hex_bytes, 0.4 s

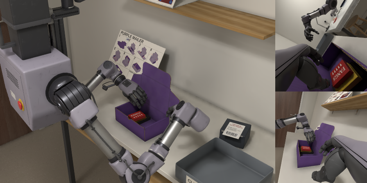R 127 929 1349, -38 85 36, -1 -39 92, 57, tips 15 11 124, 24 83 125, 5 83 125, -14 83 122, -36 84 109. L -18 1003 1618, 50 86 -10, -46 36 81, 50, tips 15 -14 125, 23 -79 126, 5 -79 125, -14 -78 122, -34 -77 109. Base. Camera 1872, -1 50 87, 100 2 0

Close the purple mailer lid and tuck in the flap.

4E7B4A8CB769BA3CF667B8008008008008008008008008008008008008008008008468508A6800800800A068017BE8007EC84D80080085180080784F801811852800800800800
